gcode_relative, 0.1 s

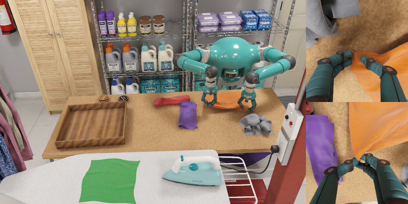R 583 -237 79, -1 -1 -100, 5 100 -1, 0, tips 0 -4 142, 12 8 146, -12 3 144. L 557 10 16, 0 0 -100, -44 -90 0, 18, tips 0 17 143, 12 -18 145, -12 -19 145. Base. Camera 1974 -479 1102, -81 -7 -58, -4 100 -5

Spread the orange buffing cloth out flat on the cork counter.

T1 G91 G1 X0.0 Y0.0 Z0.0 A0.0 B0.0 C0.0 S0.1
T2 G91 G1 X0.0 Y0.0 Z0.0 A0.0 B0.0 C0.0 S0.0
T2 M100 (thumb) 0.0 -2.9 -0.4
T2 M100 (index) 0.0 2.7 -0.8
T2 M100 (middle) 0.0 2.3 -0.5
